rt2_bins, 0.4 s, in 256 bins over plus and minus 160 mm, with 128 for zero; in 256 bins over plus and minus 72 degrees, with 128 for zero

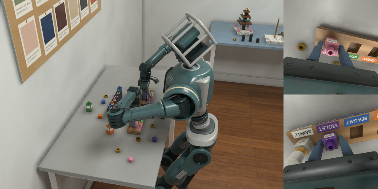R 327 -258 55, 0 0 -100, 0 100 0, 43. L 328 42 56, 0 1 -100, 0 -100 -1, 44. Base. Camera -51 1496 1208, 19 -82 -54, -98 -22 0

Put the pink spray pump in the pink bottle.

0 136 120 180 128 128 128 155 141 115 176 128 125 122 196 128 128 128
